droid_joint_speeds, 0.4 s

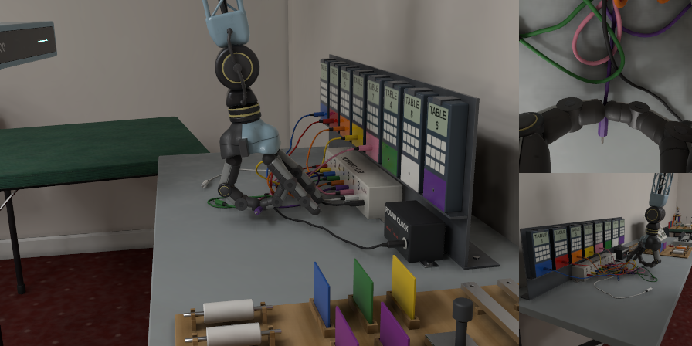R joints 8 54 1 115 -13 3 13, 653 -69 26, 14 -1 -99, 98 -12 14, 0, tips 0 -12 157, 30 108 169, 0 9 159, -30 107 171. Torso joints 629. Base. Camera 704 -1193 411, -5 96 -27, 100 4 -3

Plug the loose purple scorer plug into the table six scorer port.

[0.06, -0.02, 0.02, 0.01, -0.02, 0.01, -0.03, 1.00, 0.000, 0.003, -0.002, 0.000, -0.019, 0.009, 0.000, -0.002, -0.002, 0.000, 0.000, 0.000, 0.000, 0.000, 0.000, 0.000]
